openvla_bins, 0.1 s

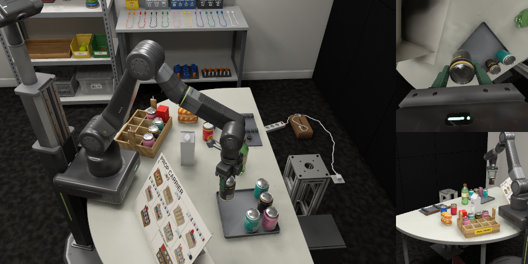R 109 186 1203, -1 76 65, 59 -52 62, 57. Base. Camera 1184, 2 -76 -65

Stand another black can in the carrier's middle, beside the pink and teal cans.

112 113 134 128 131 131 110 128 128 128
